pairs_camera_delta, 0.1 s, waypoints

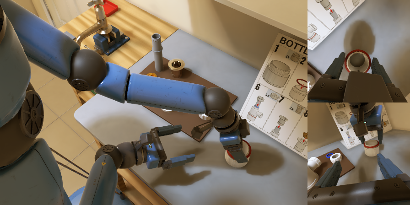R 87 119 911, 94 -15 31, 31 74 -59, 94. L 256 130 906, 47 58 66, -13 79 -60, 71. Camera 884, -9 -61 -79

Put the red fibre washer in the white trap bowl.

R: position x=+0 y=+0 z=+0 rotation rx=+0.0 ry=-0.6 rz=+0.4 | L: position x=+1 y=+3 z=+4 rotation rx=+0.1 ry=+0.4 rz=-0.3 grip=-4
